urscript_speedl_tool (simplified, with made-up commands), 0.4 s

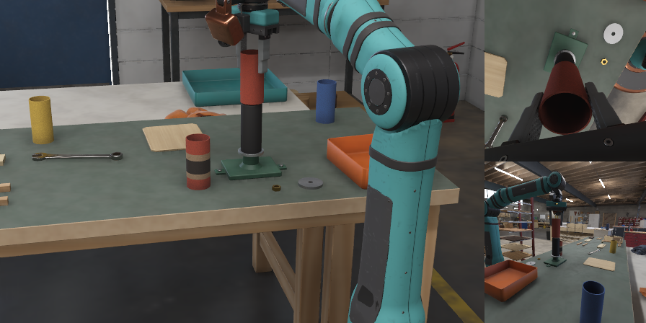R 24 390 1549, 0 100 0, 72 0 -70, 51. Camera 1537, 0 37 93, 100 -1 0

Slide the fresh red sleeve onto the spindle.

speedl(in_tool([-0.001, 0.001, 0.116, 0.00, 0.00, 0.00]), a=5)
rq_move(138)
